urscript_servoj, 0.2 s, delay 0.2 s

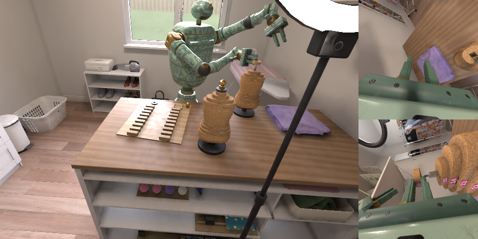R joints 69 -3 -70 92 15 -136 30, 585 -8 1158, 92 -40 0, 0 0 -100, 15. L joints 124 8 -97 52 115 -73 148, 697 19 1286, 66 -27 -70, -71 7 -70, 29. Torso joints 331. Base. Camera 1149 -1145 1443, -62 57 -53, 66 75 5
servoj([1.2031, -0.0580, -1.2177, 1.6010, 0.2699, -2.3788, 0.5306]) # right
rq_move(220) # right
servoj([2.1713, 0.1329, -1.6953, 0.9073, 2.0074, -1.2688, 2.5757]) # left
rq_move(188) # left
set_torso([0.331])
set_base([0.000, 0.000, 0.0000])

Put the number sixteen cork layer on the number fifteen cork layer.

servoj([1.1890, -0.0547, -1.2297, 1.5945, 0.2567, -2.3696, 0.5421]) # right
rq_move(238) # right
servoj([2.1709, 0.1316, -1.6950, 0.9048, 2.0082, -1.2696, 2.5747]) # left
set_base([0.000, 0.000, -0.0001])
